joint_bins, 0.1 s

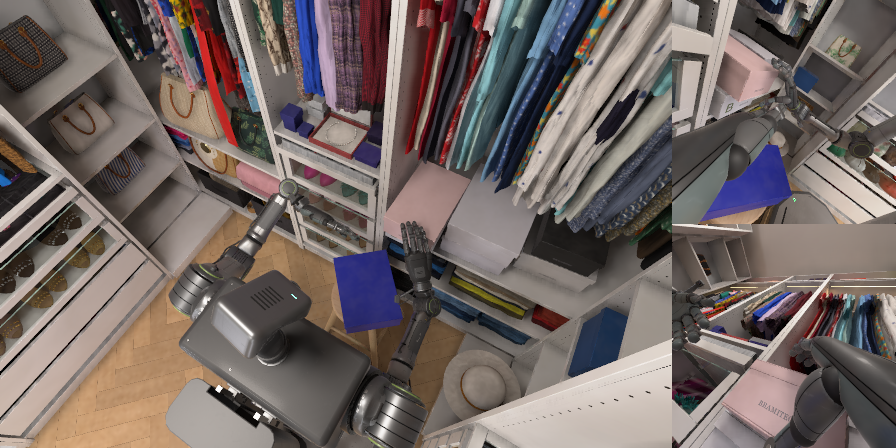R joints 9 -4 81 -56 46 54, 662 -44 839, 77 61 -18, 7 20 98, 114, tips 18 -31 136, 25 142 136, 5 142 138, -15 142 134, -33 134 114. L joints 22 23 88 92 -106 1, 487 198 842, -74 -50 -45, -59 80 10, 35, tips 66 -123 88, 32 -171 115, 6 -182 121, -21 -172 116, -47 -144 105. Torso joints 699. Camera -23 -242 2107, 42 31 -86, 52 -85 -5

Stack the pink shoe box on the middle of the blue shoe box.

131 129 124 131 127 125 255 128 128 128 128 125 130 128 130 126 128 130 127 128 127 129 128 128 128 128 128 128 79 128 128 128 128 128 128 128 128 128 128 128 128 128 128 128 128
